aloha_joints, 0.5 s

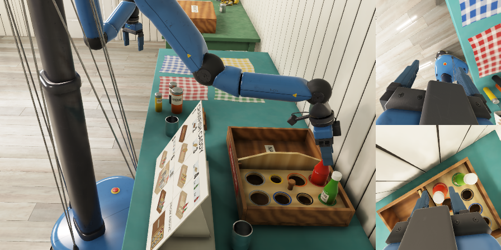R joints 52 34 60 -1 -72 3, 467 -721 164, 21 -31 -93, -82 -57 0, 52. L joints 32 0 113 0 -113 -15, 370 400 167, 0 0 -100, 30 -95 0, 94. Torso joints 801. Base. Camera -358 -1095 799, 49 66 -57, 82 -57 4
[0.567, -0.002, 1.969, -0.001, -1.969, -0.266, 1.00, 0.911, 0.592, 1.054, -0.021, -1.261, 0.052, 0.55, 0.801, 0.000, 0.000, 0.000]

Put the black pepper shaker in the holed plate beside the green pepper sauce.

[0.569, -0.002, 1.968, 0.000, -1.968, -0.268, 1.00, 0.906, 0.561, 1.174, -0.022, -1.350, 0.055, 0.61, 0.801, 0.000, 0.000, 0.000]
